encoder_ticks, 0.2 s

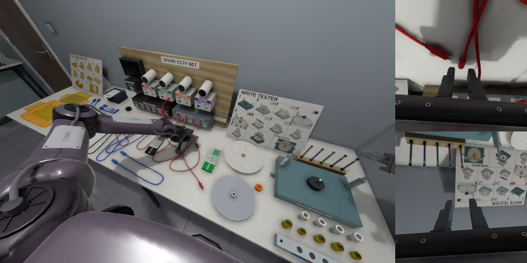R joints 43 96 -37 119 -42 -3 101, 554 -361 315, 76 20 -61, -26 97 0, 26. L joints 77 57 -110 92 -20 -23 106, 614 275 34, 64 -9 -77, 14 99 0, 21. Torso joints 747. Base. Head 24 46. Camera 129 32 659, 63 28 -72, 41 -91 0
2533,3139,1631,3398,1571,2008,3202,26,2926,2697,794,3100,1817,1782,3249,21,747,0,0,2048,2320,2572

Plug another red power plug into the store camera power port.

2533,3139,1631,3397,1571,2008,3202,26,2915,2690,789,3080,1835,1803,3228,21,747,0,0,2048,2320,2572
